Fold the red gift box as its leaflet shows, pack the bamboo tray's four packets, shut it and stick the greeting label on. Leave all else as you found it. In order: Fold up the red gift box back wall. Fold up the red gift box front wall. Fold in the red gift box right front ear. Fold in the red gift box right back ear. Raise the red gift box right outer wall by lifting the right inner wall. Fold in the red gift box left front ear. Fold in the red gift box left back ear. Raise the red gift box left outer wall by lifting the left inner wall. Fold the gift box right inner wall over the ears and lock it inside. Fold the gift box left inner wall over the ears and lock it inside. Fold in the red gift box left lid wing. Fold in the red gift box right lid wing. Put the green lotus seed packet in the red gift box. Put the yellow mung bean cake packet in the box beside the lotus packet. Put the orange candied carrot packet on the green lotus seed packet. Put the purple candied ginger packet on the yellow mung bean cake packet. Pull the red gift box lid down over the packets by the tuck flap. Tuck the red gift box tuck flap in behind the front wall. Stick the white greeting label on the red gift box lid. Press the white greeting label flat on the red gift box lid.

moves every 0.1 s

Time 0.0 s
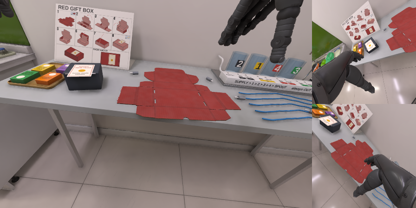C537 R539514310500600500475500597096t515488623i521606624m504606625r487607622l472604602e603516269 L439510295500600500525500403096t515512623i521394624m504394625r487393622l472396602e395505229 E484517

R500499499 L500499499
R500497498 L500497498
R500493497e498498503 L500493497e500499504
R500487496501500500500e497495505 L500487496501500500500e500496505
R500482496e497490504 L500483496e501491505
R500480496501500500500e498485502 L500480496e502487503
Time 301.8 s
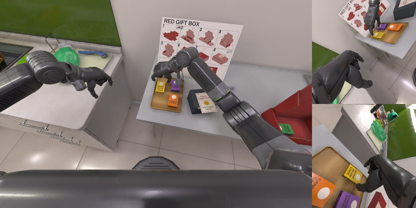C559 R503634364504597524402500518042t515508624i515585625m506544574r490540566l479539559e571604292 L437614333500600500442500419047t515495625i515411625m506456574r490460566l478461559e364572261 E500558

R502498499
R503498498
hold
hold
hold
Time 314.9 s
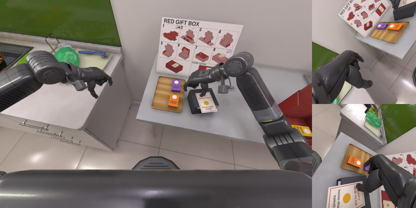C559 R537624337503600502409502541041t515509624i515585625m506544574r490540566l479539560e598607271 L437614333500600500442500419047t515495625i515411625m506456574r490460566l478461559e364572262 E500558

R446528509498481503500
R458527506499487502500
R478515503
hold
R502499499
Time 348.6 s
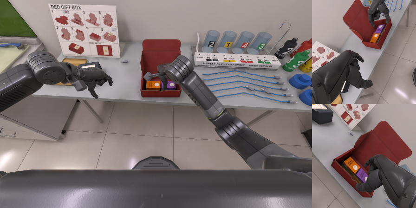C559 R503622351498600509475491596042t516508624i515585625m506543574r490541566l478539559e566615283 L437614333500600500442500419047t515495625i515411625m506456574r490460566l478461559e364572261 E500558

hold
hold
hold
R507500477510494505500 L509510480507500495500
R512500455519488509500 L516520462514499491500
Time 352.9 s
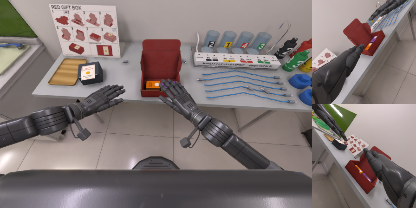C559 R511622318465579551456438565030t557604574i527644597m504653602r482645598l460622586e602616235 L446624314518595525444531423029t556396575i526357597m504347602r483356597l460376585e359567243 E500558

R501500501e519482521
Ri500500499e520479524
Rt501500500i500499500e518478525
Re516478525
Rt499500500e514478525
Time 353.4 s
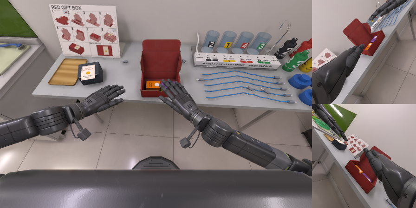C559 R511622318465579551456438565030t557603574i527643597m504653602r482645597l460622585e610607246 L446624314518595525444531423029t556396575i526357597m504347602r483356597l460376585e359567243 E500558

Rt497501500i500501500e513478525
Rt496501500e510481521
Rt496502500
Rt501500500i500500499
Ri500499500
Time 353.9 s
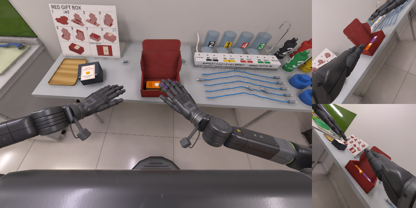C559 R511622318465579551456438565029t554605574i527644597m504653602r482645597l460622585e614600253 L446624314518595525444531423029t556396575i526357597m504347602r483356597l460376585e359567243 E500558

hold
Rt501499500i500499500
R501496504i500499500
R502482518497504498500i500503496
R504468533494507496500
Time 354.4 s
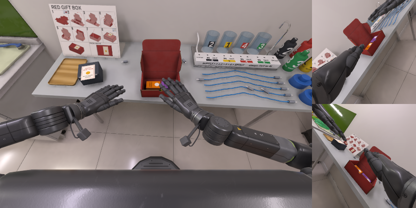C559 R511620321467580550457440567027t556604574i526639603m504653602r482645598l460622585e614599256 L446624314518595525444531423029t556396575i526357597m504347602r483356597l460376585e359567244 E500558

R504459542492509495500e489480552
R505458544491510495500t499501500
R503459544491509495500
R501462545489508495500
R498467548485507493500i500499500
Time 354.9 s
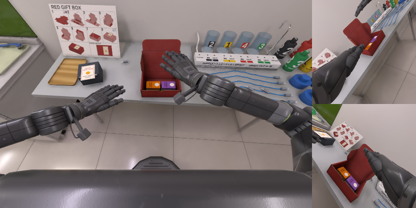C559 R514601341481589541463454581028t556604574i526641601m504653602r482645598l460622585e606589280 L446624314518595525444531423029t556396575i526357597m504347602r483356597l460376585e359567243 E500558

R495472550483505492500t501500500i500503496
R493481552484504493500
R494492547488502495500i501505494e472479530
R498504529t497501500
R501510507
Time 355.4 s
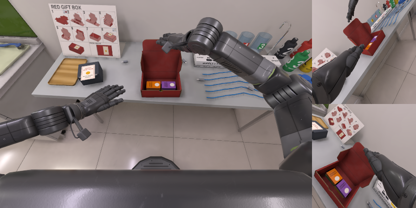C559 R512594362492598521464478591028t556604574i526641600m504653602r482645598l460622585e593577298 L446625314518595525444531423029t556396575i526357597m504347602r483356597l460376585e359567243 E500558

R502512482501501501500t500500501i500499500
R502510465503501501500
R500513455504500502500
R500518452504500502500i500505494m500498502
R500524452504500502500m500498503
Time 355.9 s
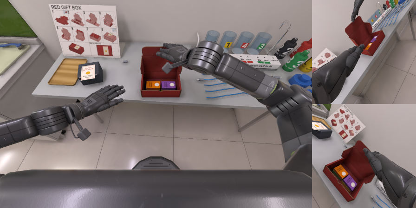C559 R511600348490596526466472590028t557603575i526638603m504655599r482646596l460622585e598584292 L446624314518595525444531423029t556396575i526357597m504347602r483356597l460376585e359567243 E500558

R500530454503500501500r500499501e512520478
R500534457e510520479
R500536460m500496505e507520480 L502499504499499501500
R501535466497500499500i500499500r501498503 L508496519495499503500
R501534471495500499500i501503496r501498502 L515492534490500506500
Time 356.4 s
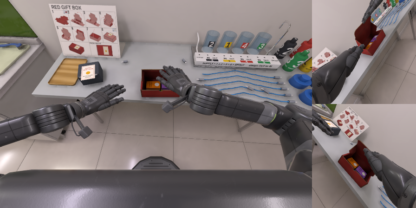C559 R511615328489595530466468589029t556604575i526640601m504655601r482646597l460622585e602594282 L446624317516596523445528421029t556396575i526357597m504347602r483356597l460376585e360570246 E500558

R501535476494500498500m500497504 L522488545487501509500
R501540477492500497500m500497503 L525486551485501511500
R502540481491500497500i500504494m500496504 L527488552485501511500
R502538484489500496500m500496504e498507494 L528491552485501511500
R502526490490500497500i500504494m500497503r499501500 L530496549487505511500
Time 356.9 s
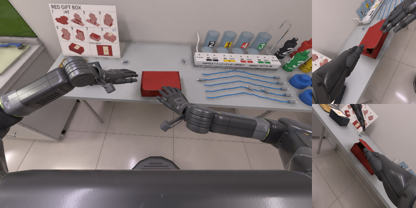C559 R511633317493598518465480591028t556604575i527640601m505653602r483644598l460622585e602601275 L457619339500600499441499419029t556396575i526357597m504347602r483356597l460376585e378584278 E500558

R501513496494500498500i499504493 L532501547490511510500
Ri499500498 L534508545492515508500
Rr500500499 L536513543493516507500
Ri500499500m499499501r500501498 L537515543493517508500
Ri501503496 L537515543494517508500
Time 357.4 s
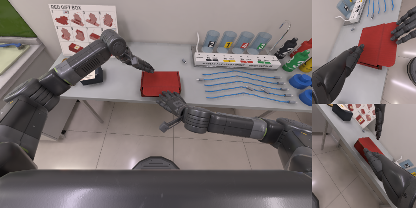C559 R511636315495599513464486592027t556604575i526640602m505652603r482644599l460622585e601601275 L473623360483597485426477437029t556396575i526357597m504347602r483356597l460376585e406582302 E500558

Ri501504495r500501498 L528512533496513506500
Ri501505494m499500500r500502497 L514506517
Ri501504494
Ri500500499r500503497
Rm499500500
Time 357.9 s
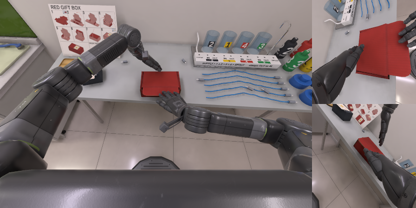C559 R511636315495599513464486592028t556604575i527641600m504652603r483643600l460622585e601601275 L480626369476596484421471447029t556396575i526357597m504347602r483356597l460376585e420579308 E500558

Rr500503497
Ri500504494r500502497
R499499499i500505493m500501500
R499499498i500505493 L499500499
Ri500505493r500501498
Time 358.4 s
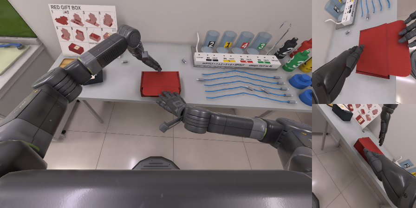C559 R511636315495599513464486592029t556604575i526641600m504654602r483644599l460622585e601601275 L480627369476596484421471447029t556396575i526357597m504347602r483356597l460376585e420579308 E500558

Ri501504493m501500500r500501498
Ri501503494r500502497
Ri500500499r500502498
Rm501500500r499502497 L499501499
R499499499i500499500m501500499r500500499 L499508501
Ri500503496r500500499 L498515503
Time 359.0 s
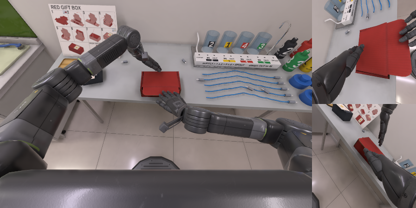C559 R511636315495599513464486592028t556604575i526640601m504654602r483643600l460622585e601601275 L480628369476596484421471446029t556396575i526357597m504347602r483356597l460376585e420580308 E500558

Rr500500499 L499515502
R500501499r500503497 L500511501
R504509498498500499500i500499500m500502497 L500507499500500500500
R507517496496500498500i501502497m500502496r500504496 L499506498
R506521496495500498500m500502496r500503496 L499505498
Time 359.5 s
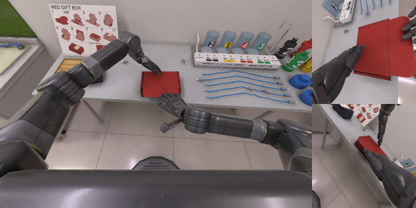C559 R512639315496599511464488593027t556604575i526639602m505652604r483644599l460622585e602601274 L480633370477596484420472446030t556396575i527356596m504347602r483356597l460376585e421582308 E500558

R502520497495500498500m500502495r499503496 Li500501500
R501520501i500504495m500503494r500501498
R500520504m499502495r500499500 Li500501501
R500518507499500500500m499500497r500499501 Li501500501
R500514509499500500500i500499500m499499500r500498503 Li501500501
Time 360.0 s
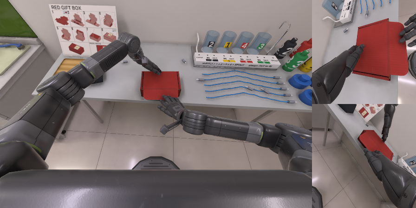C559 R513648315497600509464490593031t556604575i526641601m505658594r483648594l460622585e601603272 L480634370477596485420472446030t556396575i526355594m504347602r483356597l460376585e421583308 E500558

R500508509499500500500i500503496m499497502r500498503 Li501502503
R500503508m499497504r499496505
R500499507497500499500m499497505r499496505 Li502505505
R499494504495501498500m499497506 Li502505506m501500500
R495484497494503498500i500499500m498497505r499496504e492496515
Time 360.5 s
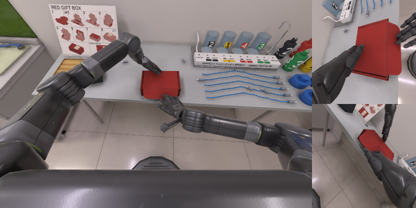C559 R513649318497600509464490593030t556604575i526641600m505656597r483645598l460622585e601603273 L480634371477596485421472446030t556396575i526354594m503347602r483356597l460376585e421583308 E500558

R490475489492505498500i501503496m498497505r499498502e486498520 L499503499500501500500i503505506
R487469483489506497500i501503496m498497504r500500499 L498506498503501495500
R486466480485506495500m499498504r500502498 L497510496507501490500i502505505
R487465480477507493500m500498503 L496515495510500485500i502505505
R488466483470506493500m501500500e464485539 L497516496512500483500
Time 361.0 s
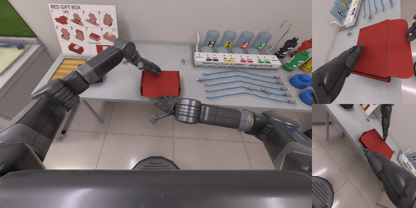C559 R508635309502599488473512596028t556604575i527640601m503652603r482645598l460622585e590602283 L480636370490599493418488444029t556396575i527357597m505347602r483356597l460376585e414588303 E500558

R492467490466503498500m501501499e480475534 L497511497508500489500
R497467498466500505500e499469524 L498505497503501496500i501505505
R502468506466498512500e508476512
R504471510469498515500 L501501498
R502481507480499511500 Li500505506
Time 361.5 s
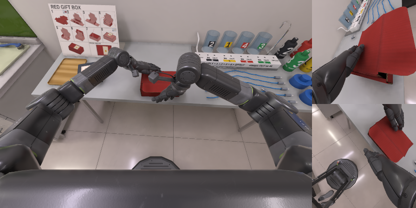C559 R506620307495578438469558575028t556604575i527641601m504653602r482645598l460622585e587592293 L480639370501600501417501444029t556396575i527357597m505347602r483356597l460376585e409593298 E500558

Li501504505
hold
R500499499
Li501504504
hold
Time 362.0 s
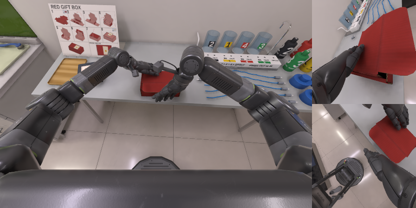C559 R506618308492573432466562571028t556604575i527641601m504653602r482645598l460622585e588592293 L480639370501600501417501444029t556396575i527357597m505347602r483356597l460376585e409593298 E500558

Li500503504
R501499499
hold
Li501503503
Li501503504
Li501503503
Li501503502
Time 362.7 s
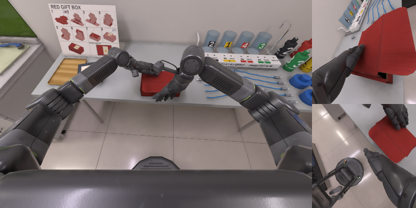C559 R506618308492573432466562571028t556604575i527641601m504653602r482645598l460622585e588592293 L480639370501600501417501444029t556396575i527357597m505347602r483356597l460376585e409593298 E500558

R499498505 L500500499499501502500
R498498515500501500500 L500499501498501504500
R498498521499502500500 L500496501495502507500i500504504
R499499520499501500500 L500492501493501511500i500503503
R500500517498500500500 L501490500491501514500
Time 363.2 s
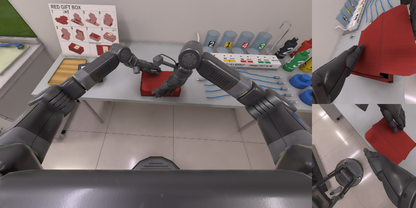C559 R506617314491572431467563571028t556604575i527641601m504653602r482644598l460622585e586591295 L480637371495600496417494445029t556396575i527357597m505347602r483356597l460376585e413590301 E500558

R501499517498499499500 L502489499490500515500
R501499519498499499500r500501498l500501500 L502489499491500514500i502503504
R500499521 L502490498491501513500i504503504
R500499522499500500500m500502497 L502493498492502512500
R500497524499500500500m500503496 L503494497492502512500i505505506
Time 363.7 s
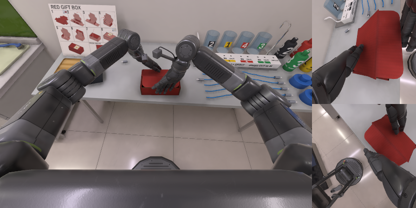C559 R506617322492569428467566567027t556604575i527641601m504651605r482640602l460623585e582589299 L480631372476596483421471446029t553395574i522355594m504346601r483356597l460376585e423581309 E500558

R500496526498499500500r500505494 L503497497493502511500m500501501
R501495527m500504496r501506493 L502500496494503509500i506506507
R500494522501499500500m500504496r501506493 L500506494498503504500t505503503i507506507
R500494512m500504496r500506494 L498512493503503497500t505503503
Rm500504496 L496519492509502488500i508506507e467521486
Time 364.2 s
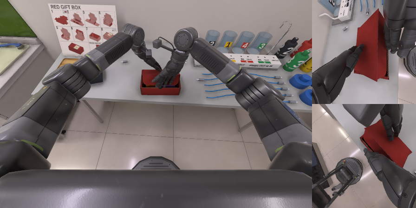C559 R506616332493566425467569564028t556604575i527641601m504653602r483643599l460623585e576586302 L481629372472594481422467447029t555396574i523356596m504347602r483356597l460376585e426579309 E500558

R500497501r499505495 L495525491512502482500t501501501i508506507
R500498501i500499500r499506493 L495529491514502479500t502502502i509505505
R500499500i500503496m500500499 L497529493515503479500i509505505
R500501499r499505493 L500525495514503480500i509505504
R500501499m500500499 L501524496513502481500i508505505
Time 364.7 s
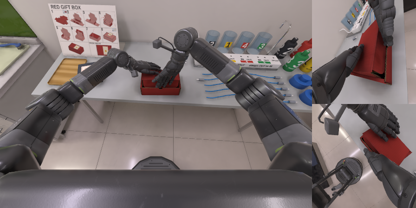C559 R507617331494566426467569564028t556604575i526640601m504653603r483645598l460623585e577586302 L481640372509600505417510444028t556396574i528357598m504347602r483355597l460376585e408594296 E500558

R500500498m500500499 L502520497511502485500t502502502i506504504
R500498497m500499500 L501517498510501488500t502502503
R500497495r499504494 L501513499507501492500
R500497490i500499500m500503496r499505493 L500510498505501495500
R500498489501500500500i500503496r499504494 L500507498503501498500t502503502
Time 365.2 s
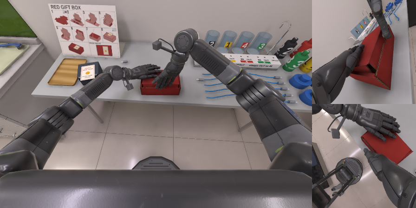C559 R506616329493567426467568565026t556604575i526640601m504648608r482647596l460623585e578587301 L483646372529594519422535448029t556397575i532358599m504347602r483355597l460376585e406604288 E500558

Rr499502497 Lt501502501i502503502
Rm500504495r500499501 Lt500501501i499502502
L500501498500501501500t498499501i498502502
Ri500499500 Lt499499500i497501501
Ri501503496r500501498 Lt501500500i499501501
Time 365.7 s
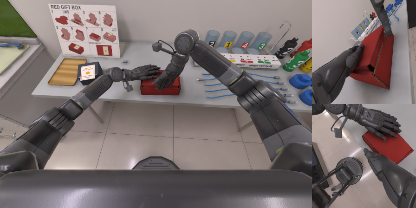C559 R506616328493567426467568565027t556604575i526640601m504650606r482645598l460623585e578587301 L483647372530593520422536448029t556397576i531358598m504347602r483355597l460376585e406605287 E500558

R503499496502500500500i501503496r500501498 L499501499t501500500i498501501
R514496486510500499500r500501498 Li498501501
R527494475517499497500 L499497497i497501501
R541492473521497494500 L500484488498501504500t502501500i496501501
R548493478521496492500 L500471479496502507500t501500500
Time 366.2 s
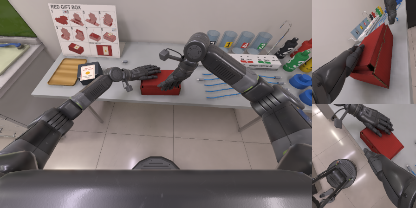C559 R516615321498580440468556577027t556604575i527640601m504650606r482643601l460623585e591587294 L482645371529594519421534449029t557397575i527358598m504347602r483356597l460376585e405604287 E500558

R551494485521496490500r500503497 L500464471494503510500t499499499i499499499
R549496490521497491500 L499468464492504513500
R547499496523500495500 L498471460491504514500t500500499i501498499
R543503502526504501500r500502497 L499476458491504513500t501500500
R539507507529507505500r500501498 L499486457494502510500t499500500
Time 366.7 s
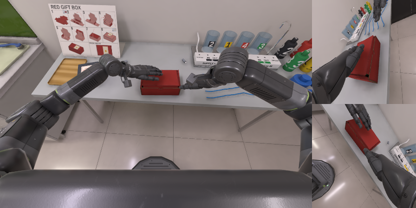C559 R539615319507597475472526593027t556604575i527641601m504650606r482645597l460623585e613581276 L481631354510599506414512451030t557396574i527356597m504347602r483355597l460376585e397595289 E500558

R536509511531509507500r500500499e539486438 L499496458496502506500i500500499
R534510514532509508500r500499501e533482438 L499508471i500499498
R530509513529508507500i500499500m500499500e525481447 L499516486
R518506508518504504500i500503496m500503496 L499520497i500499498e500504496
R506502503508502502500m500504495 L499519500i500498497
